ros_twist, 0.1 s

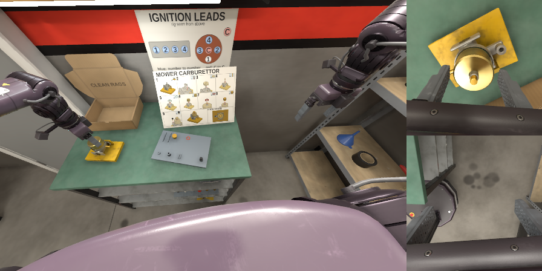R 390 -473 267, 0 0 -100, 0 -100 0, 110. L 549 419 112, 0 0 -100, 70 71 0, 66. Base. Camera 127 -13 631, 56 -11 -82, -18 -98 0

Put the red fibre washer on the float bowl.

right_twist: {linear: {x: 0.000, y: 0.000, z: 0.000}, angular: {x: 0.00, y: 0.00, z: 0.00}}
right_gripper: {position: 0.110}
left_twist: {linear: {x: -0.002, y: -0.076, z: 0.154}, angular: {x: 0.00, y: 0.01, z: 0.05}}
left_gripper: {position: 0.066}
cmd_vel: {linear: {x: 0.000, y: 0.000}, angular: {z: 0.00}}
